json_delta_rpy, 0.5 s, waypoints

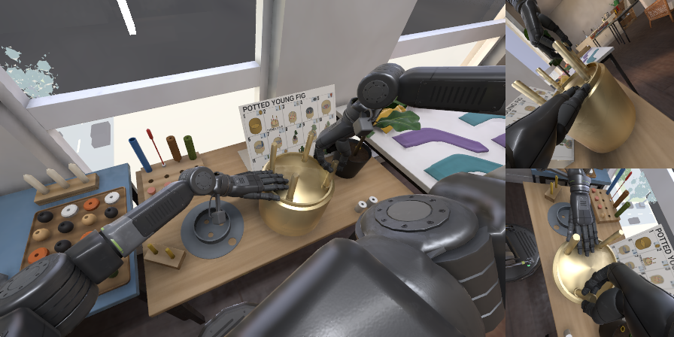R 216 -457 270, -38 -16 -91, 83 38 -41, 10, tips 15 37 124, 24 58 125, 6 68 125, -10 43 56, -22 42 51. L 325 -285 128, -7 -28 -96, 29 91 -29, 29, tips 55 -104 75, 27 -143 97, 4 -153 102, -17 -146 97, -39 -123 85. Base. Head -38 48. Camera 60 -50 688, 51 -41 -75, -62 -79 1

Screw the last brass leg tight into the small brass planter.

{"right": {"position": {"x": 1.5, "y": -2.3, "z": 0.3}, "rotation": {"roll": -1.1, "pitch": 0.3, "yaw": -19.0}, "grip": 0.00, "thumb": {"thumb_x": 3.8, "thumb_y": 29.5, "thumb_z": -14.5}, "index": {"index_x": -2.4, "index_y": -12.5, "index_z": -5.1}, "middle": {"middle_x": -0.4, "middle_y": -16.4, "middle_z": -6.5}, "ring": {"ring_x": -0.1, "ring_y": 0.3, "ring_z": -0.1}, "little": {"little_x": 0.6, "little_y": -0.3, "little_z": 0.1}}, "left": {"position": {"x": 0.7, "y": 4.0, "z": -11.7}, "rotation": {"roll": 3.5, "pitch": 0.0, "yaw": 0.0}, "grip": 0.14, "thumb": {"thumb_x": -6.1, "thumb_y": -1.9, "thumb_z": -0.4}, "index": {"index_x": 0.8, "index_y": 0.4, "index_z": -0.3}, "middle": {"middle_x": 3.3, "middle_y": 19.1, "middle_z": 16.3}, "ring": {"ring_x": -0.1, "ring_y": 0.1, "ring_z": 0.1}, "little": {"little_x": -1.2, "little_y": 1.1, "little_z": 0.0}}}
